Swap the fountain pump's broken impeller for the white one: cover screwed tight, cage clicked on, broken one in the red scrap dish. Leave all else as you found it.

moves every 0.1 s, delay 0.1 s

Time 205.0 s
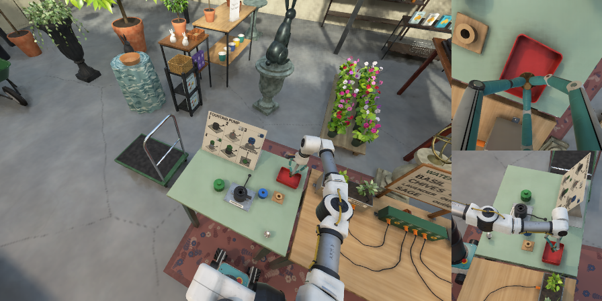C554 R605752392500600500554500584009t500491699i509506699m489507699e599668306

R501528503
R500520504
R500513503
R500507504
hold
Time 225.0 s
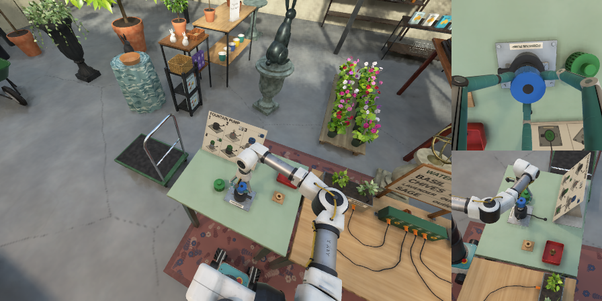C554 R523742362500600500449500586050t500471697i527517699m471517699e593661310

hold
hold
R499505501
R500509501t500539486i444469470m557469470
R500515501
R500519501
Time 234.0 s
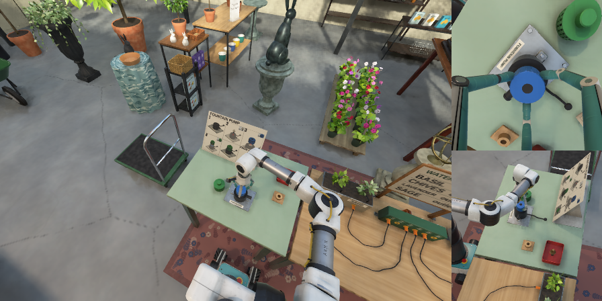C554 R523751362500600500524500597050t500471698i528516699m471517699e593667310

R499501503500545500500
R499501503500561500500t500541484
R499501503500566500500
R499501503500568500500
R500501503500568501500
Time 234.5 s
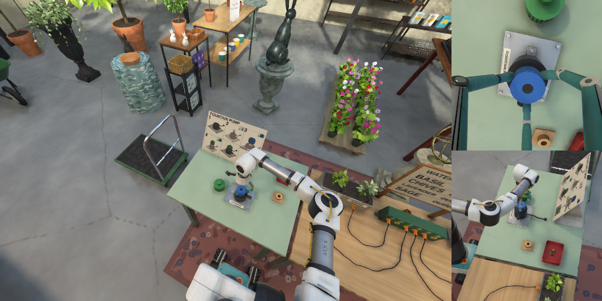C554 R522751362500600501577500563050t500471698i528516699m472517699e592668310

R500501503500568501500
R500501502500568501500
R500501502500568500500
R500501502500568500500i444470471m555469471
R500501502500568500500
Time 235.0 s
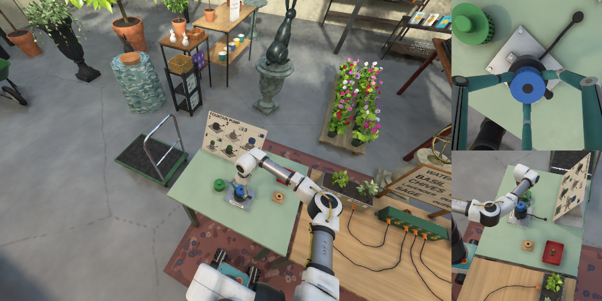C554 R522751363500600500594500465050t500471698i528516699m472517699e592669309

R500501502500568501500
R500501501500568501500
R500501501500568500500
R500501501500568500500
R499501501500568500500
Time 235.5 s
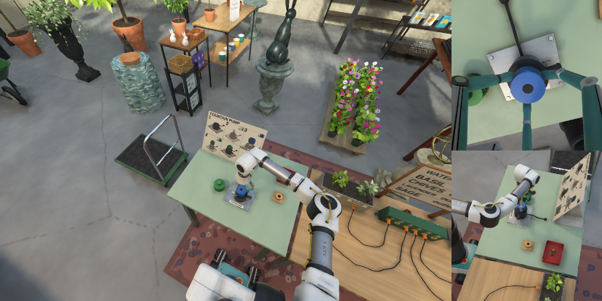C554 R523752363500600500518500402050t500471698i528516699m472517699e592671309

R499501501500568500500
R499501501500568500500
R499501501500568500500i443471471
R499501501500568500500
R498501501500568500500
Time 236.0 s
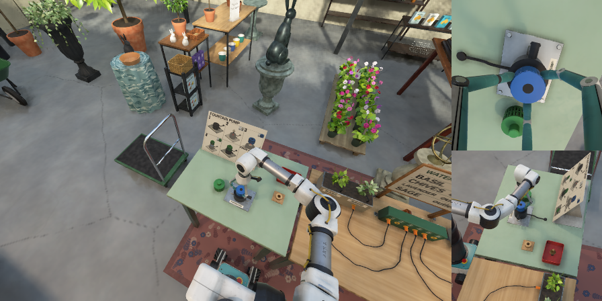C554 R523752363500600499424500435050t500471698i528516699m472517699e592674309

R498501501500568500500
R498501501500568499500
R498501501500564499500
R498501502500545499500e502499499
R498501502500523500500
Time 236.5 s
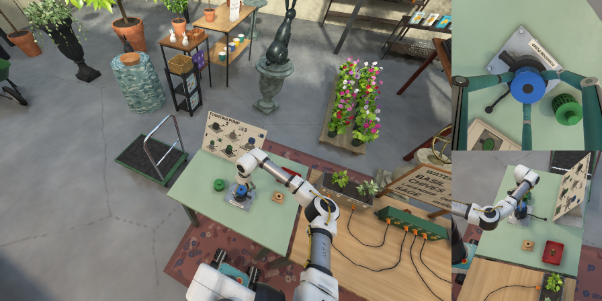C554 R523752362500600499405500532050t500471698i527517699m472517699e592677308

hold
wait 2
Rt500531490i455477481m544476482
Rt500511497i484492496m516491496
Rt500499500i501500500m499500500
Rt500499500i501501500m499501500
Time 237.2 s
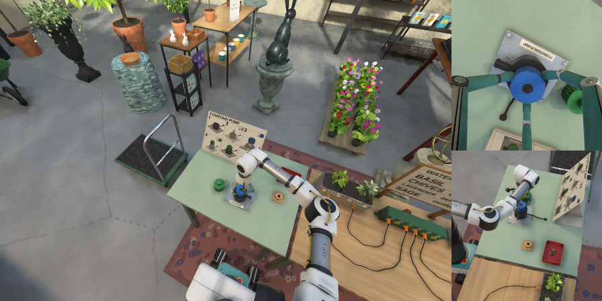C554 R523752362500600500414500550051t500470698i528517699m471517699e592676308

Rt500499500i501501500m499501500
Rt500499500i501501500m499501500
Rt500496500i504503500m496503500
Rt500494501i505503500
Rt500494501i504502500m498502500
Rt500497501
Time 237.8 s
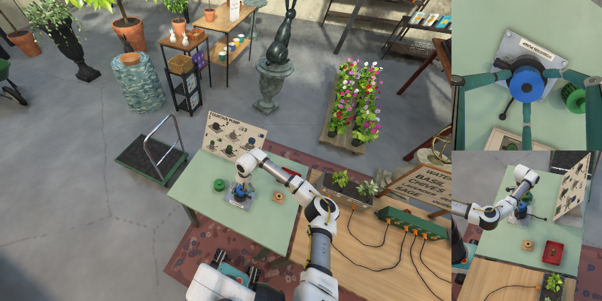C554 R523752363500600500413500550066t500461699i534520699m466520699e592676308

hold
hold
R500502502500496500500
R500502502500477500500
R500502502500455500500
R500501502500440500500
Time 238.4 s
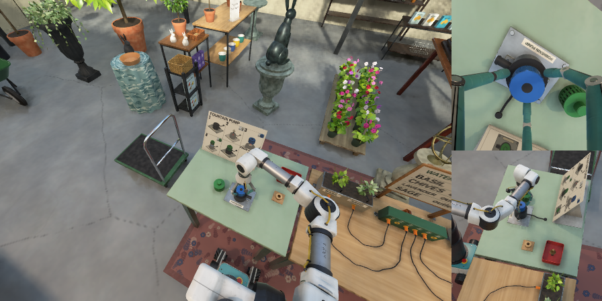C554 R523752363500600500407500536066t500461699i534520699m466520699e592676308

R500501502500434500500
R499501503500433500500
R499502503500432500500
R499502503500432500500
R499502502500432500500
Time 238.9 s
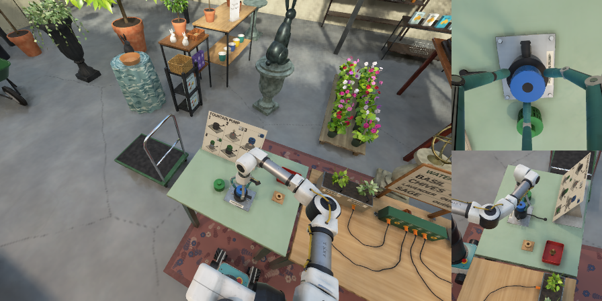C554 R523752363500600500419500441066t500461699i534520699m466520699e592673309

R499502502500432500500
R498501502500432500500
R498502502500432500500
R498502501500432500500
R499502501500432500500
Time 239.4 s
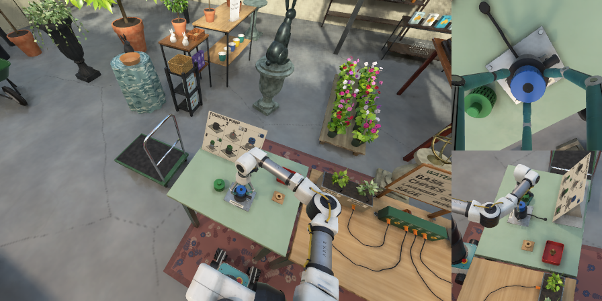C554 R523752363500600500510500401066t500461699i534520699m466520699e592671309

R499501501500432500500
R499501501500432500500
R499502501500432500500
R499502501500432500500
R499502501500433500500
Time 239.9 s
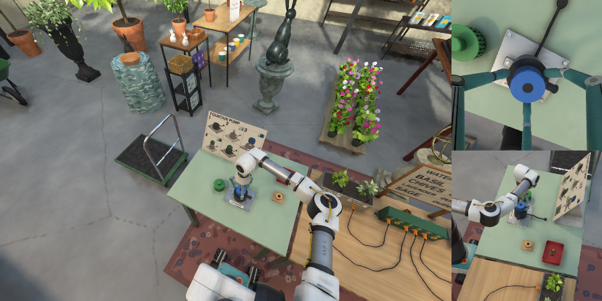C554 R522752363500600500591500459066t500461699i534520699m466520699e592669310

R499501501500433500500
R500501501500432500500
R500502501499432500500
R501502501499432500500
R500502501500432500500
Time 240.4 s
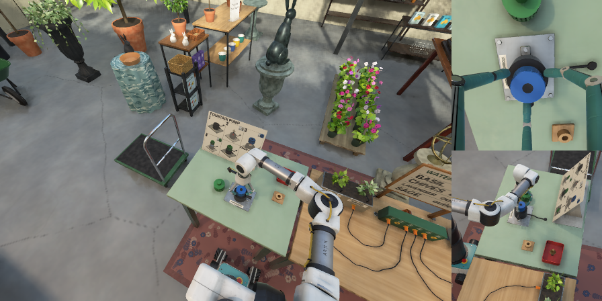C554 R522752362500600500582500557066t500461699i534520699m466520699e592668310

R500501501500436500500
R500501501500455500500
hold
hold
hold
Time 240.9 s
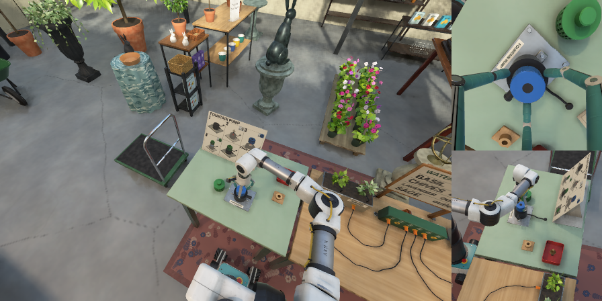C554 R523752362500600500525500597066t500461699i534520699m466520699e593667310

R499502502
hold
hold
R499502502
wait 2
Rt500505500i496497500m504497500
hold
Rt500505500i496498500
Rt500505500i496498500m504498500
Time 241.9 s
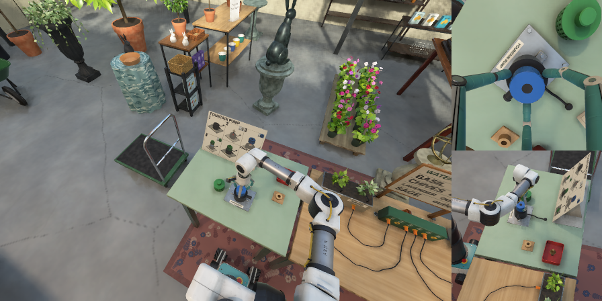C554 R522752362500600500525500597059t500464700i532518699m469518699e592667310

Rt500505500i496498500m500500501
Rt500501500i496498500m499500500
R499502502t500509498i489494497m511493497
Rt500526492i468481489m534480488
Rt500542484i450471476m551471477
Rt500545482i446468472m555469473
R499502502500512500500
R499501503500534500500t500543483i447467472
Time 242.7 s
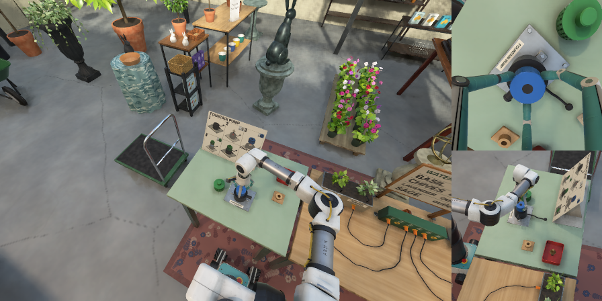C554 R522752362500600500525500597050t500471698i527517699m471517699e592667310

R499501503500554500500m553468473
R499502503500564500500
R499502503500567500500
R499502503500568500500
R499502503499568500500
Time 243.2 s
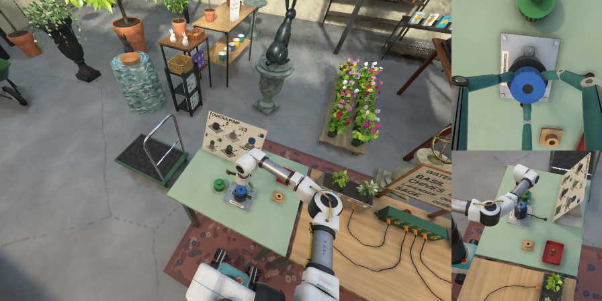C554 R522752363500600501584500555050t500471698i527517699m472517699e592668310

R499501503499568500500i447466471
R500501503500568500500
R500502502500568500500
R500502502500568500500
R500501502500568500500
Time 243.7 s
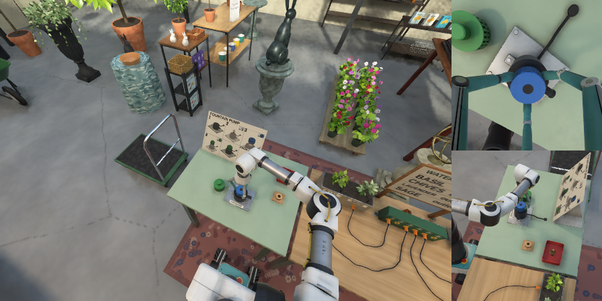C554 R522752363501600500590499455050t500471698i528517699m472518699e591670310

R500501502500568500500
R500501502500568500500
R500502501500568500500
R499502501500568500500
R499501501500568500500
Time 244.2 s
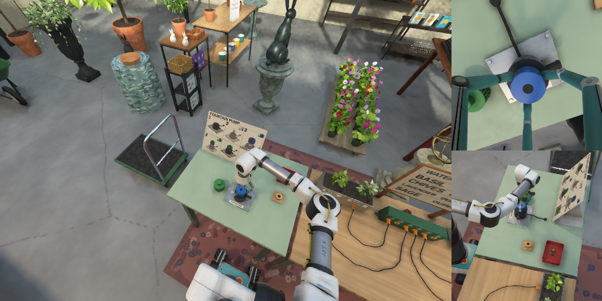C554 R523752363500600499507499400050t500471698i528517699m472518699e591672309

R499501501500567500500
R499501501500567500500
R499501501500568499500
R499502501500568499500
R498502501500568499500
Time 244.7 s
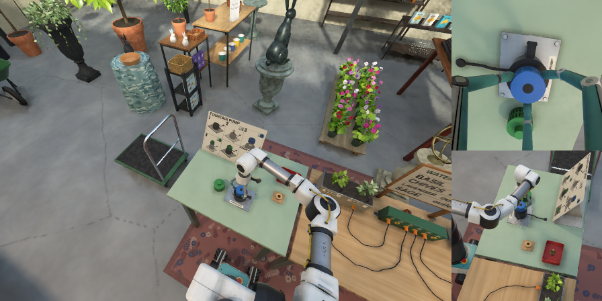C554 R523753363500600499412500452050t500471698i528516699m473518699e592674309

R498501501501568500500m551467474
R498501501500568500500
R498501502500555500500
R498501502500533500500
hold
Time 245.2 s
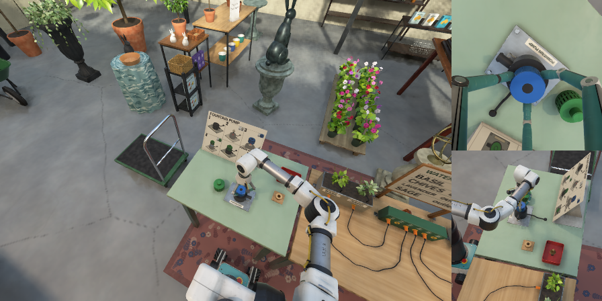C554 R523753363499600499408500539050t500470698i528516699m473517698e592677308

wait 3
Rt500523494i471482490m527483491
Rt500501500i500500501m500500501
Rt500499500i501500500m499500500
Rt500499500i501501500m499501500
Rt500499499i501501499m499501499
